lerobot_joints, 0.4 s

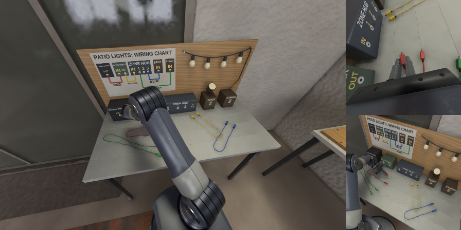R joints -21 53 71 136 -82 129, 557 19 70, -1 -73 -68, -100 2 -1, 14. Torso joints 428. Camera 18 107 660, 67 -24 -70, -35 -94 -1
{"j1.pos": -21.3, "j2.pos": 52.5, "j3.pos": 70.8, "j4.pos": 136.1, "j5.pos": -82.0, "j6.pos": 129.2, "grip.pos": 13, "t1.pos": 427.5}

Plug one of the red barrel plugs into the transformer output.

{"j1.pos": -28.1, "j2.pos": 49.0, "j3.pos": 73.3, "j4.pos": 131.5, "j5.pos": -76.3, "j6.pos": 121.7, "grip.pos": 0, "t1.pos": 427.5}
